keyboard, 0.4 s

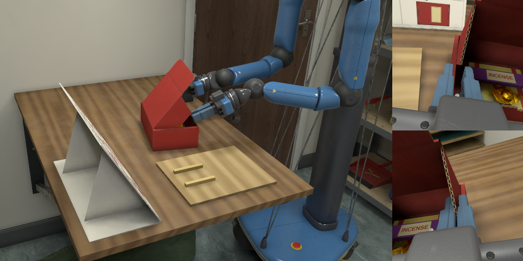R -69 621 1566, -94 20 -29, -29 1 96, 6. L 29 618 1354, -89 38 -24, -26 1 97, 15. Base. Camera 738, 2 44 90, 100 -5 0

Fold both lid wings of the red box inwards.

R> x6 L> a4 r32 s43 k12 e13 l10
